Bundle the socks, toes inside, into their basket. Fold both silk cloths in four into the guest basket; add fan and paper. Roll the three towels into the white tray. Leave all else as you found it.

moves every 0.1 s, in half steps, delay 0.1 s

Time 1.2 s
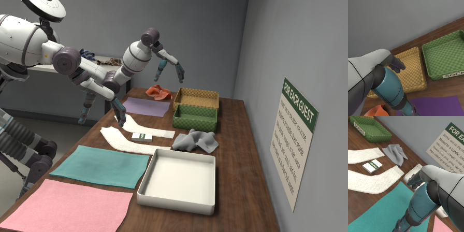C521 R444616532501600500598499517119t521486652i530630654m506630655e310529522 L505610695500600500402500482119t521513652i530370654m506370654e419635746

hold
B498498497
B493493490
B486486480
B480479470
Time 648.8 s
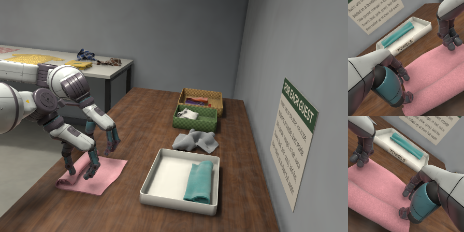C521 R437641483503600501599497490032t521532653i530584654m506584654e343569390 L444642527503600498403503524032t521469654i530416655m506416655e359603634

R480488503496500485500 L480490503501500484500
R478490504495500484500 L477490503499500483500
R475490504495500484500 L474490505499500483500
R468494507495500484500 L468496507498500484500
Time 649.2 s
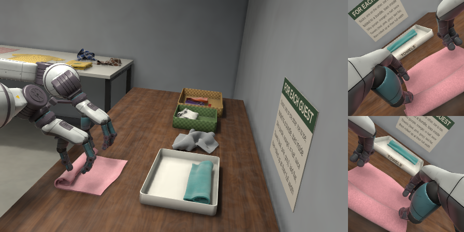C521 R434638483514599498598486490032t521532653i530584654m506584654e341569388 L441639528514599497404514524033t521469654i530415655m506416655e356604639

R460502508495500484500e493500490 L462502506498500484500
R458506507497500482500e493502490 L459506506498500484500
R459508506498500484500 L461508505498500484500
R471514505499500488500 L471514505497500487500
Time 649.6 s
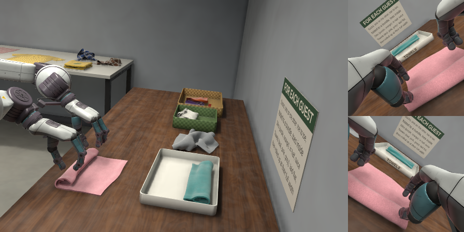C521 R426638485527596496596473490032t521532653i530584654m506584654e339570385 L434639529526597496406526523033t521469654i530415655m506416655e350608644

R482524503498500494500 L481522502
R490528503498500497500 L490528503499500496500
R491528502498500497500 L491528502e492508506
R494522502 L494524502500500497500e493504508
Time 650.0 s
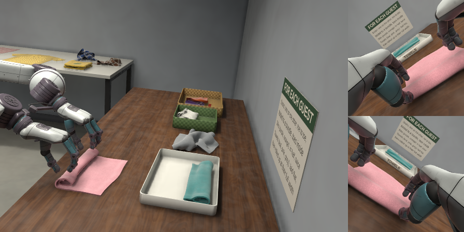C521 R423642485531595494594468491032t521532653i530584654m506584654e339574385 L430643530531595495408531523033t521469654i530415655m506416655e347610647

R496518501 L497518500
R500516500 L500518500
R500518500e500506497 L500518500
R500518500e502502503 L500516500
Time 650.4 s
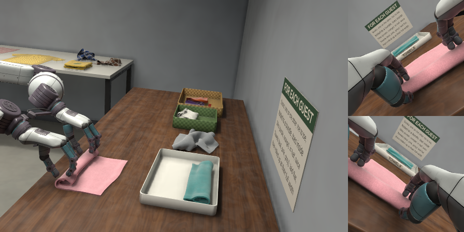C521 R422646485532595494594468491032t521532653i530584654m506584654e339576385 L430646530532595495408532523033t521469654i530415655m506416655e347611647

R500516500 L498516501
R500508500 L500508500
hold
Lt500501500
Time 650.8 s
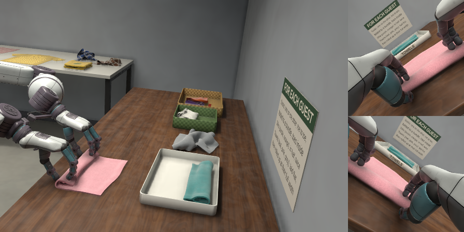C521 R422649485532595494594468491032t521532653i530584654m506584654e340577386 L429649530532595495408532523031t521467654i530415655m506416655e346612647

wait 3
R502500499t500503500i500498500m500497500 L503504500t500496500i500503500m500504500
R504500499501500502500t500505500i500496500m500495500 L504504499t500495500i500505500m500505500
R507500500m500495500 L506504498498500501500t500495500m500505500
Rt500504500i500496500m500495500 L506502498t500495500i500505500m500506500
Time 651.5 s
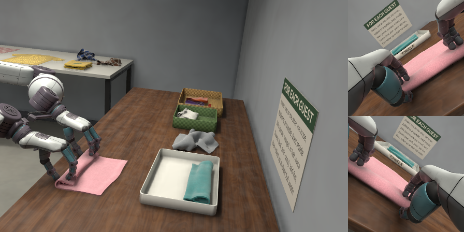C521 R422648485531595494594468491026t522535653i530582654m506580655e340577385 L430649530532595495408532523024t521464653i530419655m506420655e347612647

R504500499t500504500i500496500m500495500 L504500499t500496500i500505500m500506500
R504500499m500495500 L504498499501500502500t500496500i500505500m500506500
R504500499501500502500t500504500i500496500m500495500 L504498499t500496500i500505500m500506500
R504500499t500504500i500496500m500495500 L507500500t500495500i500505500m500506500
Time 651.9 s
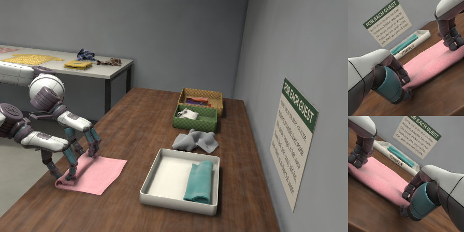C521 R424648485531595494594468491017t522539653i530578654m506575655e340577385 L431649529530595495408531523014t521459653i530424655m506426655e347612646

Rt500504500i500496500m500495500 Lt500495500i500506500m500506499
Rt500504500i500496500m500494500 Lt500494500i500506500m500507499
Rt499505500i500495500m500494500 Lt500494499i500507499m500507499
Rt499506500i500495500m500494499 L500500500t500498499i500508499m500507499
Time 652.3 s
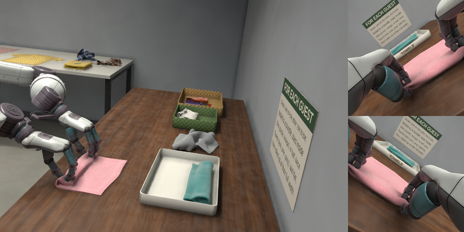C521 R424648485531595495595469491010t522542654i530574655m506569655e340577385 L432649529530595495408531523007t521457654i530428656m506431656e347612646

Rt500504500i500494500m500493499 Lt500496499i500506499m500503499
Rt500502499i500493499m500493499 Lt501490498i500507498m500504498
Ri500492499m500493499 Lt501484496i499509496m500505497
Ri500491499m500498499 Lt501481494i499511495m500506496
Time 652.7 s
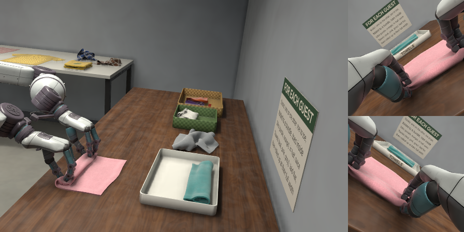C521 R424648485531595495595469491008t521540655i530570656m506565656e340577385 L432649529530595495408531523006t522457654i530430656m506433656e347612646

Ri500492499 Lm501507497
Rt500507498i500495498m500496498 Lt501483495
Rt501511497i499494497m500494497
Rt501516496i499491496m501492497 L500502500
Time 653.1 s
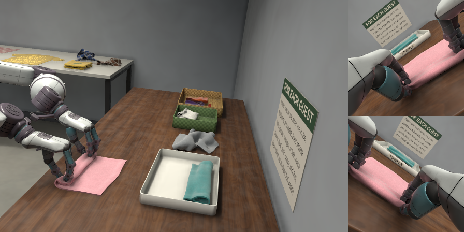C521 R424648485531595495595469491006t521539654i530567656m505565656e340577385 L431649529530595495408531523003t522455654i530431655m506433656e347612646

Rt501518495i499489496m501492497
hold
Rm501492496
hold
R504498499500500507500 L503498500500500507500
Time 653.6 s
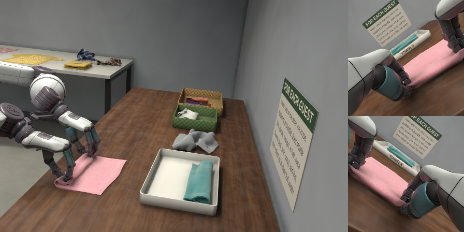C521 R424648485531595495595469491004t521542654i530567656m506564656e340577385 L431649529530595495408531523003t522455654i530431655m506433656e347612646

R509492498502500519500 L510492500503500518500
R513484497504500525500e503468508 L514484499505500526500
R515482496505500529500 L513482497505500529500
R515482496506500528500 L513482497503500528500
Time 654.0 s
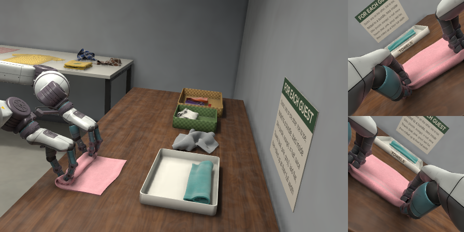C521 R425646485516599497598484490003t521541654i530567655m506563656e341572387 L433647529515599498404515523003t522455654i530431655m506433656e352608642

R513486497507500525500 L513486497504500525500
R513488497506500521500 L515488496503500523500m500506497e526478475
R515488496506500521500 L516488498501500522500
R515488496506500521500 L516488498501500522500
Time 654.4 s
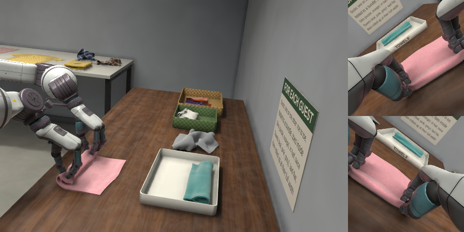C521 R427644484501600501599499490003t522541654i530567655m506563656e341570388 L435645529500600499403501524003t522456654i530431655m506434655e356606638

R516490498504500522500 L514490499501500522500
R518492497504500522500e511494514 L516490498501500522500
R519494495506500521500e511494514 L519494498500500520500e521486474
R518498494507498520500e510500513 L519498498501502522500e519486473
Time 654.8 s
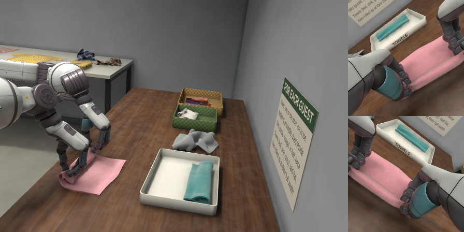C521 R430642484486599504598514490003t522541654i530566655m506563656e343569390 L437643528485599500404486524003t522456654i530431655m506434655e360603633

R519494495507498520500 L520494497500502520500
R516502495506500521500 L516502498501500522500
R519500495506500521500 L519500498501500522500
R519502498507500520500 L520500497500500520500
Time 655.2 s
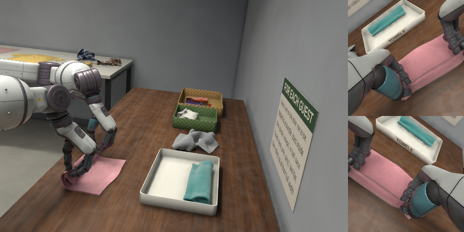C521 R433641483470595509595530492003t522542654i530566655m506563655e346570395 L441643528469595501408469524002t522455654i530431655m506434655e366601625

R518504497506500518500 L519504498500502520500
R516506495505500516500 L517506499501502517500
R518506497505498516500 L516506498501502517500
R516508495506498518500 L519506498501500517500
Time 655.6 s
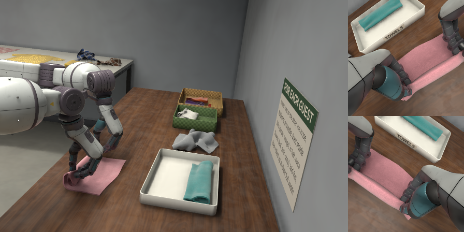C521 R436642483459590513590542494003t522542654i530566655m506563655e349573399 L444643527456590501413457525002t522455654i530431655m506434655e369601618

R518508497506498518500 L518506497499500518500
R518510497507500515500 L519510498501500517500
R516512498505500514500e514510525 L516512498501502514500
R516512495504498512500 L516514498500502513500
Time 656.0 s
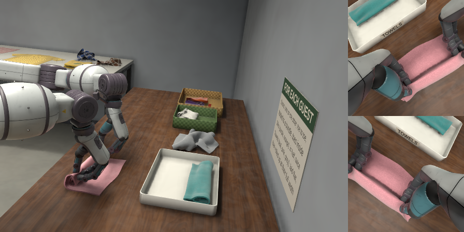C521 R439644482448584517585553497002t522542654i530566655m506563655e353577404 L447645527446584502419447526002t522455654i530431655m506434655e373601611

R518514497503498510500 L518514497500502510500
R513512497503500508500 L514512499499500508500
R507508500 L507506500501500504500
L501502502
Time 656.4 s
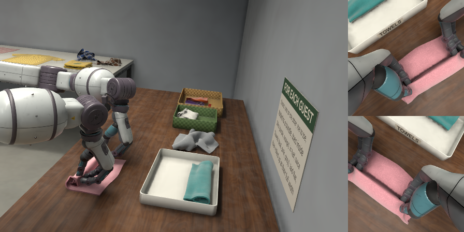C521 R442646482444580518582558499002t522542654i530566655m506563655e355579408 L449647527440580502423442526002t522455654i530431655m506434655e375601606

hold
R499498498500500500500
hold
Rm500494497 Li500510497
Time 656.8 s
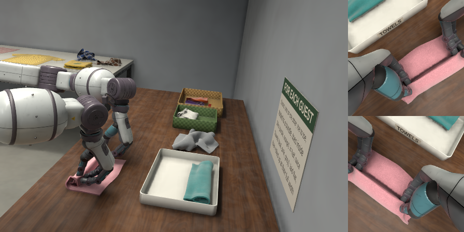C521 R442646482444581518582557499002t522542654i530566655m506563655e355579408 L449647526441581502423442526002t522455654i530431655m506434655e375601606

R500500500497500492500t500510497i500497498m500500498 L502498499498500491500t500491496i500504498m500499498
R500498500495500484500t500499499i500511500m500513500 L502496499498498484500t499503499i500493500m500489500e489496529
R500494500494502479500t499491499i500514499m500518499 L501494502499498478500t499512499i500485500m500487499
R503494500496502478500t499488500i500518500 L501494502499498478500t499514500i500486500m500484500
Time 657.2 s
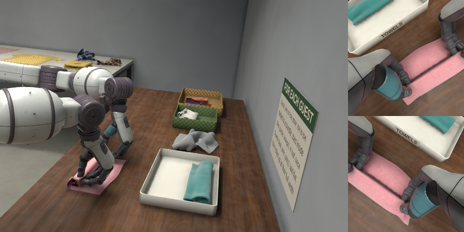C521 R442646482451586516587550497013t522541653i530574655m506573655e353577405 L450647526449586501417450526012t522458653i530425655m506425654e373600610

R504496499494502479500t499489500i500512499m500513499 L502498499499498478500t500512500i500489499
R504498499494502479500t500495500i500505500m500506500 L506500498500498480500t500505500i500496499m500494500
R504498502493502480500t500499500 L506498498500498480500i500499500m500499500
R504498499494500482500e493484488 L504496499500498480500i500501500
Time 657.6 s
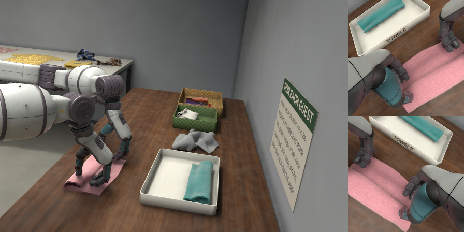C521 R444645481463592514592538494034t521531653i530585654m506584654e351575402 L451647526460592500411461525033t521469653i530415654m506415654e371601614

R504496499494500482500 L502496499500500480500e490502523
R504496499495502481500 L503498498500500480500i500501500
R504494502494502479500 L504494499499498478500
R503500500493500480500 L503500498499498478500
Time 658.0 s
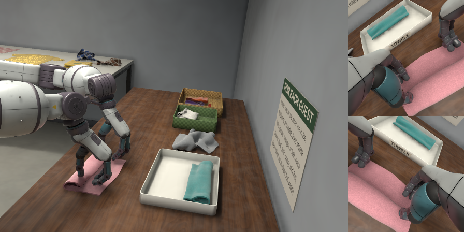C521 R445645481475596510596526492033t521531653i530584655m506585654e349572399 L453646526474596500406475524033t521469653i530416654m506416654e369601619

R506498501493500480500 L504500499500500480500
R506498498494500479500 L504500499500500480500
R504498499494500479500 L504498499499500478500
R504498499494502479500 L504498499499500478500
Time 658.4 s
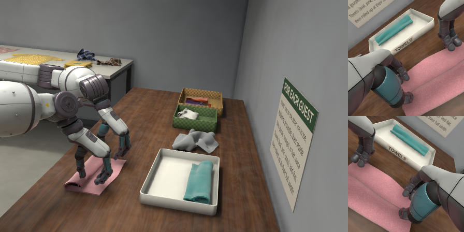C521 R447645481491600504599509491033t521531653i530584655m506585654e347571396 L454646525490600499403491524033t521469653i530416654m506416654e366604624

R506500501495502484500 L504498499501500484500
R506502501496500491500 L506502498500500490500
R507502500496500495500 L508502497500500493500e500496503
R507502500498500494500 L506504498501500494500
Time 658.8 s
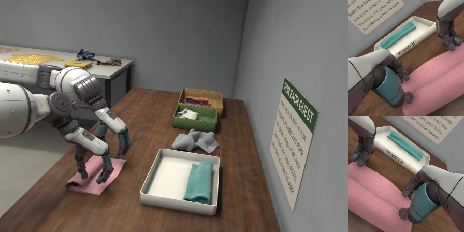C521 R448645481499600501599501490033t521531653i530584655m506585654e347571396 L456646525499600499403499524033t521469653i530416654m506416654e365604626

R506500501498500494500 L506500498501500494500
R504500499498500494500e500496500 L504500499501500494500
Re500490503 L504500499501500494500
R502502499499500498500
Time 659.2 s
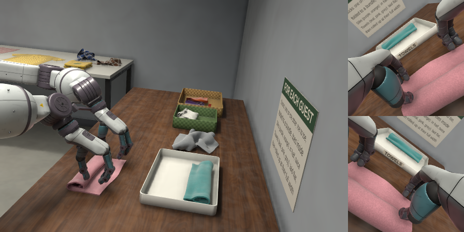C521 R449645480503600500599497490033t521531653i530584655m506585654e347570396 L457646525503600500403503524033t521469653i530416654m506416654e365604626

hold
hold
L500500500
hold
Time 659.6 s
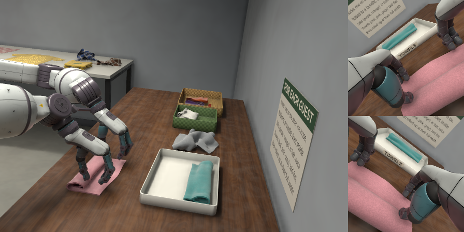C521 R450645480503600499599497490033t521531653i530584655m506585654e347570396 L457646525503600500403503524033t521469653i530416654m506416654e364603626

hold
L500496500
L500498500
R500500500
hold
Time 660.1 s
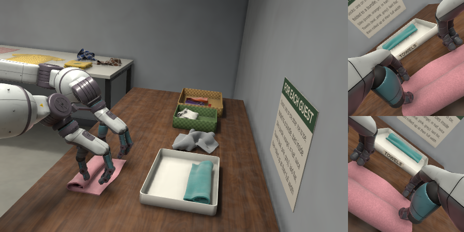C521 R450645480503600499599497490033t521531653i530584655m506585654e347570396 L457645525503600500403503524033t521469653i530416654m506416654e364603626

hold
R498490501500500497500t500499500i500501500m500501500 L498490501499500498500t500501500i500498500m500499500
R497482500499500496500 L497482500499500496500
R496478498500500493500 L497478500498500494500
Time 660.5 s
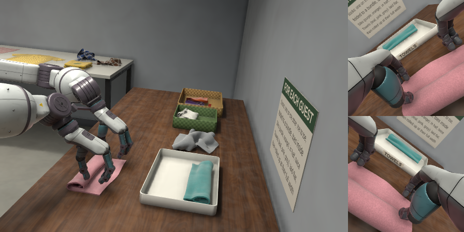C521 R450644480504600500599496490034t521531653i530585655m506585654e347570396 L457644525504600499403504524034t521469653i530415654m506415654e364603626

R498478497500500493500 L496480498500500493500
R499480498500500493500 L497480500500500493500
R496480501498500494500 L496480498500500493500
R487484503497500490500 L488482501498500491500
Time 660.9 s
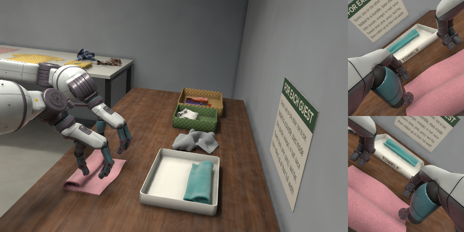C521 R449639480510600498599490490035t521531653i530585655m506585654e345568394 L457639525510600499403510524035t521470653i530414654m506415654e363602628

R478484504497500487500e488492484 L480486503497500487500
R472486503497500487500e487492483 L474488505497500487500
R472488503497500487500e487494483 L471488505497500487500
R465496507498500484500e488498484 L464494505498500484500
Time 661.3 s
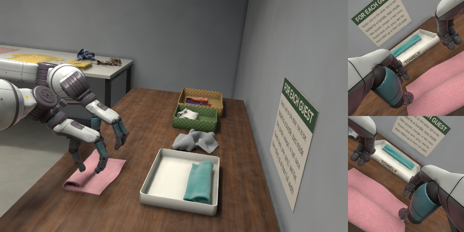C521 R445636481518598497598482490035t521531653i530585655m506585654e344567392 L453637525518598497404518524035t521470653i530414654m506415654e361603632

R459504509498500484500 L458502507497500482500
R452506509498500484500 L452508509498500484500e470512536
R455508507496500485500 L453510508496500485500e470510533
R466516506496500488500 L465518504499500488500
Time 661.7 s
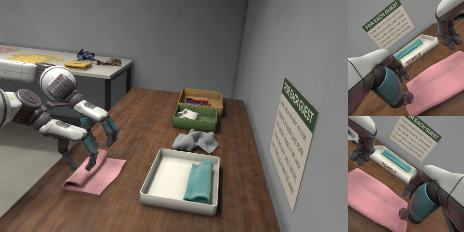C521 R436636482531595495595469491035t521531653i530585655m506585654e340568387 L443637527531595495408531523035t521470653i530414654m506415654e354606640

R480528503498500494500 L481528505500500493500
R487534503499500496500 L490532503499500496500
R491532502499500496500 L491532502
R491526502 L493524500499500498500
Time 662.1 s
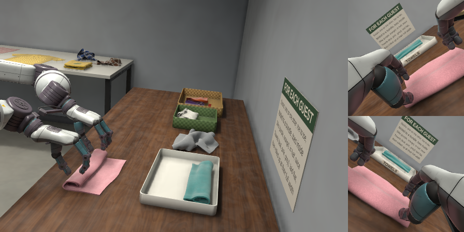C521 R433642483535593494593465491035t521531653i530585655m506585654e340573387 L440643527534594494409535523035t521470653i530414654m506415654e351609643

R496520501 L496520501
R498518501e502506503 L498520501
R500518500e502504503 L500520500
R500518500e502506503 L500518500
